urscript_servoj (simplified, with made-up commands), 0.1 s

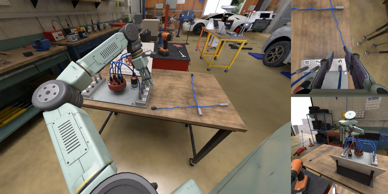R joints -20 105 71 84 53 98 57, 641 -294 1045, -30 -31 -90, -74 67 1, 33. Torso joints 612. Base. Head -29 41. Camera 230 -40 1350, 66 -36 -66, -48 -88 0
servoj([-0.3412, 1.8387, 1.2415, 1.4584, 0.9253, 1.7049, 1.0009])
rq_move(184)
set_torso([0.612])
set_base([0.000, 0.000, 0.0000])
set_head([-0.4993, 0.7222])

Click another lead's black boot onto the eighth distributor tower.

servoj([-0.3384, 1.8374, 1.2444, 1.4552, 0.9273, 1.7032, 1.0010])
set_base([0.002, -0.002, -0.0039])
set_head([-0.4983, 0.7224])
